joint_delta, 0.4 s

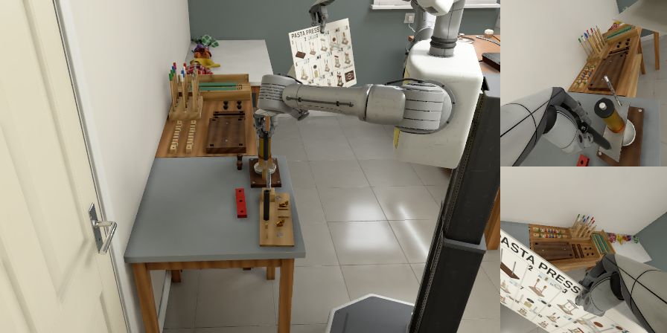R joints 23 112 -13 102 98 -77 39, 502 -625 562, -21 10 -97, 88 -41 -23, 0, tips 17 44 134, 26 55 135, 7 56 135, -11 46 60. L joints 89 6 -102 83 45 -58 100, 615 -238 234, 0 -3 -100, -95 32 -1, 13, tips 16 -35 134, 26 -64 136, 7 -65 135, -11 -46 60. Torso joints 854. Base. Camera 146 1249 1007, 29 -81 -51, -94 -34 0

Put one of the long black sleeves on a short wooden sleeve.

R502498503498499494500500t499547470i490468479m497478486r500500500 L477489486480476511509487t502484495i498512496m500507497r500500500 T498 B500500500
